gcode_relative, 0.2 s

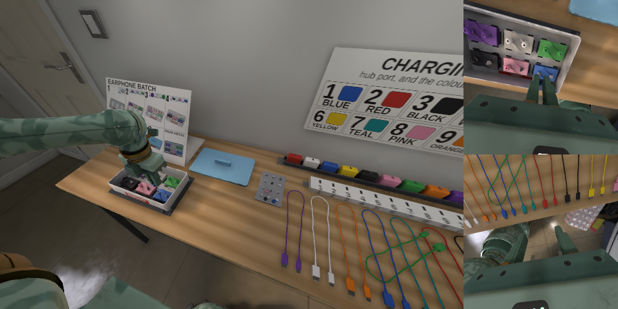R 304 -439 931, 1 0 -100, 0 -100 0, 56. L 391 358 845, 0 0 -100, -1 -100 0, 9. Base. Camera 197 27 1255, 67 24 -70, 34 -94 0

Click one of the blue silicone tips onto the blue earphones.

T2 G91 G1 X-1.3 Y1.4 Z-18.4 A0.0 B0.0 C0.0 S6.4
